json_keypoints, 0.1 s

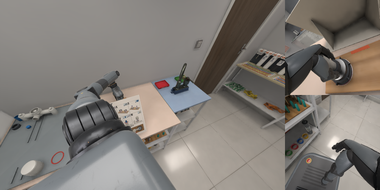R 190 -65 578, -37 37 -85, 90 -9 -43, 96, tips 17 -13 122, 29 106 123, 6 107 125, -18 107 121. L 256 651 904, 1 1 -100, -15 99 0, 42, tips 18 -16 123, 26 -74 124, 6 -76 124, -13 -40 61. Base. Head 54 46. Camera 96 66 1564, 41 56 -72, 81 -59 0
{"right": {"points": [234.1, -109.8, 680.4, 137.6, -59.9, 603.0, 242.0, -70.1, 553.4], "thumb": [16.9, -12.7, 121.9], "index": [29.1, 106.0, 123.5], "middle": [5.6, 107.1, 124.6], "ring": [-18.0, 106.9, 121.1]}, "left": {"points": [254.5, 650.7, 1024.2, 251.2, 681.8, 904.3, 260.7, 620.9, 904.1], "thumb": [18.1, -16.5, 123.4], "index": [26.0, -73.6, 123.9], "middle": [5.6, -75.5, 123.8], "ring": [-13.2, -40.1, 60.7]}, "base": [0.0, 0.0, 0.000], "head": [0.943, 0.800]}

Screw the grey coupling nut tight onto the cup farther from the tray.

{"right": {"points": [234.5, -109.9, 680.2, 138.0, -60.0, 603.0, 242.3, -70.2, 553.2], "thumb": [16.8, -12.7, 121.9], "index": [29.1, 105.9, 123.5], "middle": [5.6, 107.0, 124.6], "ring": [-18.0, 106.8, 121.1]}, "left": {"points": [256.1, 649.6, 1022.0, 264.1, 673.3, 902.2, 249.9, 627.3, 901.8], "thumb": [17.0, -22.9, 122.4], "index": [26.0, -74.6, 124.4], "ring": [-13.2, -40.2, 58.7]}, "head": [0.940, 0.799]}
